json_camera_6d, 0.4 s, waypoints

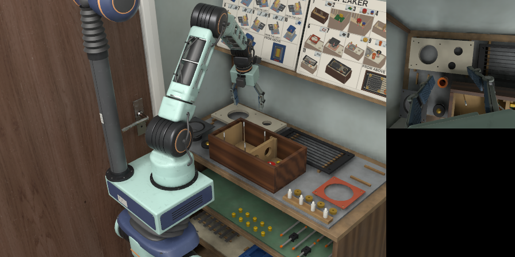R 224 -103 1964, 17 69 70, 88 21 -42, 96. Base. Camera 1090, -7 -86 -51
{"arm": {"position": [0.224, -0.103, 1.964], "rotation": [0.441, -0.691, 0.573, 0.881, 0.210, -0.425], "gripper": 0.096}, "base": [0.000, 0.000, 0.000]}

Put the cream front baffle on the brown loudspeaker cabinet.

{"arm": {"position": [0.246, -0.089, 2.055], "rotation": [0.624, -0.651, 0.432, 0.735, 0.300, -0.608], "gripper": 0.096}, "base": [0.000, 0.000, 0.000]}
